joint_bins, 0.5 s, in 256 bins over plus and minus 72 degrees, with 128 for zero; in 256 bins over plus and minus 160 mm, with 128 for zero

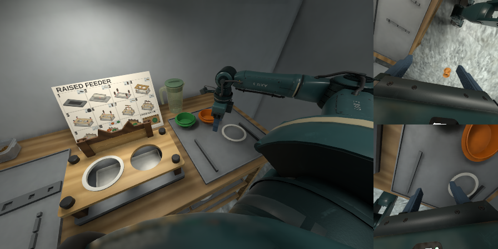R joints 76 84 -82 108 -93 86 -5, 381 -429 133, -2 0 -100, 50 -87 -1, 68. L joints 108 105 -79 132 106 -113 131, 238 411 277, 1 0 -100, -98 -18 -1, 110. Torso joints 400. Base. Head -36 42. Camera 97 -50 534, 60 -44 -67, -59 -81 0

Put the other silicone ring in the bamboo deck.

120 139 128 102 132 119 106 157 128 128 128 128 128 128 128 255 128 128 128 128 128 128
